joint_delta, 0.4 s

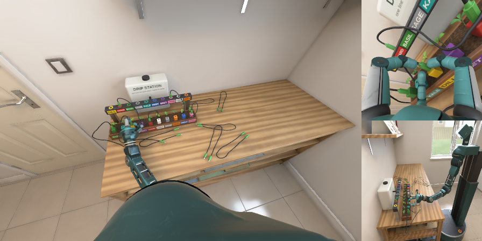R joints -27 12 78 37 36 134, 647 173 108, 98 1 -21, -21 -7 -97, 24, tips 0 -20 135, 18 10 136, -18 11 136. Torso joints 638. Base. Camera 104 -18 708, 62 -15 -77, -24 -97 0

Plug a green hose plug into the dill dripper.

R485468573550480437504t500495505i500500500m500500501 B500500500
